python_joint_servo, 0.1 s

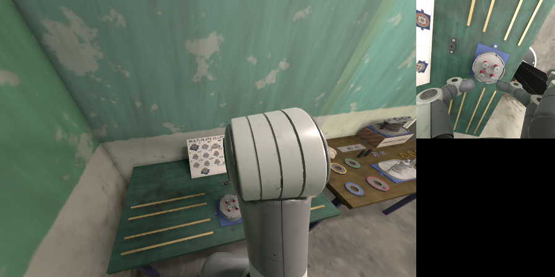R joints -58 16 -60 129 6 52 120, 450 18 205, 0 0 -100, -87 -50 0, 40, tips 0 -33 158, 30 124 157, 0 31 160, -30 124 157. Torso joints 804. Base. Camera 26 159 865, 78 2 -63, 3 -100 0
arm.servo_j([-1.008, 0.279, -1.052, 2.254, 0.111, 0.908, 2.102])
arm.gripper.move(0.040)
arm.move_thumb(0.000, -0.033, 0.158)
arm.move_index(0.030, 0.124, 0.157)
arm.move_middle(0.000, 0.031, 0.160)
arm.move_ring(-0.030, 0.124, 0.157)
torso.move(0.804)
base.move(0.000, 0.000, 0.000)

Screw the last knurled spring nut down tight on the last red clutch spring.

arm.servo_j([-1.021, 0.252, -1.061, 2.246, 0.069, 0.929, 2.085])
arm.move_index(0.030, 0.125, 0.157)
arm.move_ring(-0.030, 0.125, 0.158)
